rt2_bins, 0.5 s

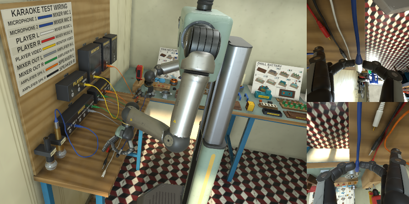R 293 -478 56, 10 -41 -91, 99 7 8, 7, tips 0 -14 130, 23 85 142, 0 10 132, -23 75 146. L 361 156 53, 18 38 -91, -96 28 -7, 13, tips 0 18 127, 23 -87 141, 0 -12 131, -23 -75 146. Base. Camera 200 985 821, 2 -88 -48, -99 -7 9

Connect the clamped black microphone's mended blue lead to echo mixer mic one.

0 100 140 160 129 128 142 255 128 133 124 128 129 127 128 122 121 128 130 127 97 125 161 128 128 128 255 128 123 124 128 128 128 128 136 122 128 126 127 128 128 128
